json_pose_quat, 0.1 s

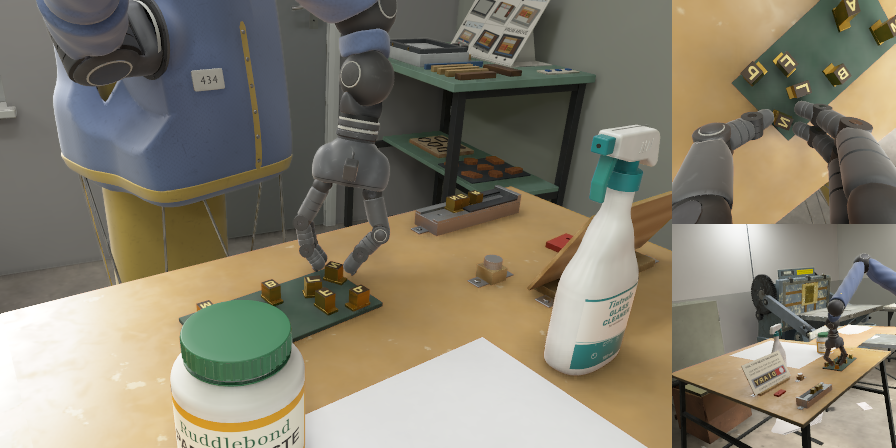R 629 -172 48, 4 -25 -97, -81 -58 11, 26, tips 0 -25 176, 15 23 178, -15 23 178. Base. Camera 1165 -745 456, -62 67 -41, 72 69 2
{"arm": {"position": [0.629, -0.172, 0.048], "rotation": [0.103, 0.884, -0.449, 0.077], "gripper": 0.026, "thumb": [0.000, -0.025, 0.176], "index": [0.015, 0.023, 0.178], "middle": [-0.015, 0.023, 0.178]}, "base": [0.000, 0.000, 0.000]}

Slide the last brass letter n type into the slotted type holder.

{"arm": {"position": [0.629, -0.173, 0.040], "rotation": [0.103, 0.884, -0.449, 0.078], "gripper": 0.025, "index": [0.015, 0.022, 0.178]}}
